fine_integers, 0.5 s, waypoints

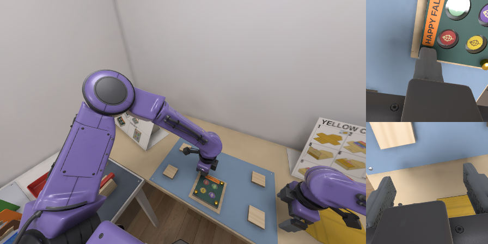R 385 -248 72, 1 0 -100, 100 -9 1, 94. L 430 52 43, 1 0 -100, -100 10 -1, 0. Base. Camera 126 33 590, 71 29 -64, 38 -92 0
38469,-24820,7236,23232,21124,94,9400,43013,5217,4256,-21065,23202,-71,0,0,0,0

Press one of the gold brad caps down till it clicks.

38659,-24842,7201,23244,21136,73,9400,42640,2262,5541,-21126,23250,-25,0,2,0,-1
